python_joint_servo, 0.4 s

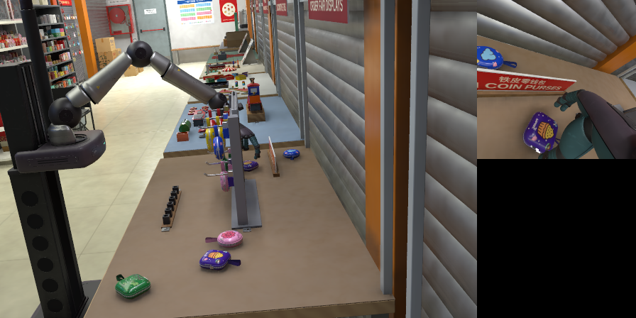R joints -21 59 -9 70 -40 37 87, 711 96 66, 0 0 -100, 76 -65 0, 84, tips 15 -3 124, 24 96 126, 6 97 125, -10 40 66, -21 39 59. Torso joints 674. Base. Camera 702 -1714 617, -1 95 -30, 100 -1 -9
arm.servo_j([-0.372, 1.034, -0.165, 1.213, -0.694, 0.651, 1.525])
arm.gripper.move(0.084)
arm.move_thumb(0.015, -0.003, 0.124)
arm.move_index(0.024, 0.096, 0.126)
arm.move_middle(0.006, 0.097, 0.125)
arm.move_ring(-0.010, 0.040, 0.066)
arm.move_little(-0.021, 0.039, 0.059)
torso.move(0.674)
base.move(0.000, 0.000, 0.000)

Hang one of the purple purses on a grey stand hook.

arm.servo_j([-0.385, 1.126, -0.196, 1.191, -0.705, 0.587, 1.574])
arm.gripper.move(0.066)
arm.move_thumb(0.015, 0.009, 0.124)
arm.move_index(0.024, 0.085, 0.126)
arm.move_middle(0.006, 0.085, 0.125)
